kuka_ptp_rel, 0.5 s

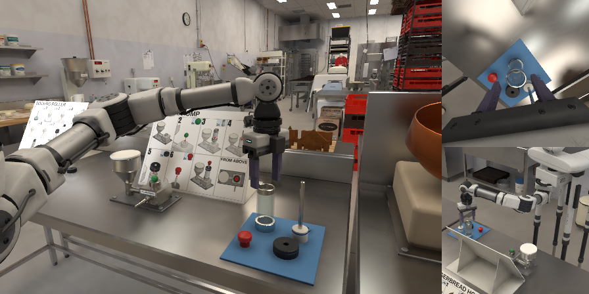R joints -30 105 83 86 75 98 -135, 774 -139 142, 0 0 -100, 98 -22 0, 63. Torso joints 630. Camera 219 -473 405, 73 63 -27, 65 -76 -3

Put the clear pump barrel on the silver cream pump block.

PTP_REL {A1 -0.41, A2 -3.67, A3 2.33, A4 2.11, A5 3.45, A6 -2.81, A7 -0.75}
